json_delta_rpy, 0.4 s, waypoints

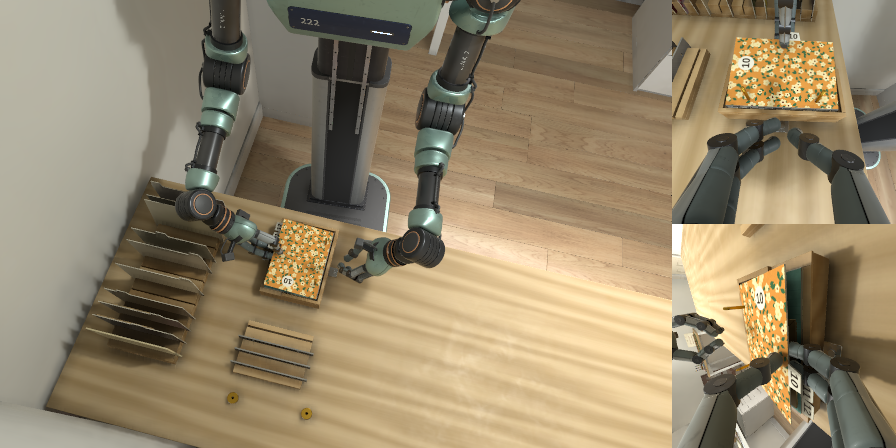R 412 -108 59, 6 73 -68, -5 -68 -73, 3, tips 0 -10 144, 12 10 146, -12 10 146. L 423 72 86, -6 -61 -79, -100 9 0, 7, tips 0 12 145, 12 -12 147, -12 -11 147. Base. Camera 872 54 1245, -43 -2 -90, -15 99 5

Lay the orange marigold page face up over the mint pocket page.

{"right": {"position": {"x": -1.9, "y": -18.2, "z": 1.2}, "rotation": {"roll": -7.6, "pitch": 0.6, "yaw": 0.0}, "thumb": {"thumb_x": 0.0, "thumb_y": 0.3, "thumb_z": -0.2}, "index": {"index_x": 0.0, "index_y": -0.7, "index_z": -0.3}, "middle": {"middle_x": 0.0, "middle_y": -0.7, "middle_z": -0.3}}, "left": {"position": {"x": 0.0, "y": -0.1, "z": -0.1}, "thumb": {"thumb_x": 0.0, "thumb_y": -0.1, "thumb_z": -0.1}, "index": {"index_x": 0.0, "index_y": 0.1, "index_z": 0.0}, "middle": {"middle_x": 0.0, "middle_y": 0.2, "middle_z": -0.4}}, "base": {"forward": -0.1, "left": 0.0, "turn_left": 0.0}}
